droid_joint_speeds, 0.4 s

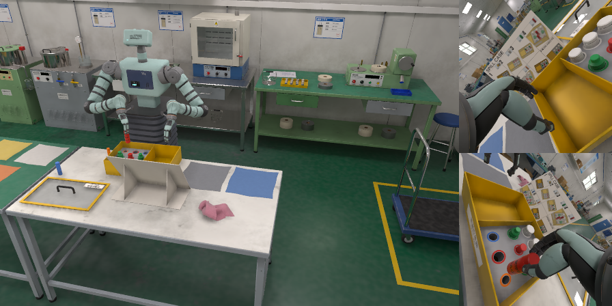R joints 42 23 -53 118 58 -105 77, 377 16 205, 0 0 -100, 84 54 -1, 22, tips 13 20 105, 17 54 105, 3 55 105. L joints 3 40 -4 129 59 -103 62, 390 309 198, 0 1 -100, -100 -5 0, 60, tips 13 -3 105, 17 -76 105, 3 -76 105. Torso joints 370. Base. Camera 2229 1109 1232, -85 -18 -50, -22 98 1

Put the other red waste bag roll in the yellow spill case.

[0.05, -0.28, -0.16, -0.37, -0.26, 0.18, -0.03, 0.91, 0.000, 0.003, 0.000, 0.000, 0.000, 0.000, 0.000, 0.000, 0.000, 0.00, 0.00, 0.00, 0.00, 0.00, 0.00, 0.00, 0.25, 0.000, 0.000, 0.000, 0.000, 0.000, 0.000, 0.000, 0.000, 0.000, 0.000, 0.000, 0.000, 0.000]
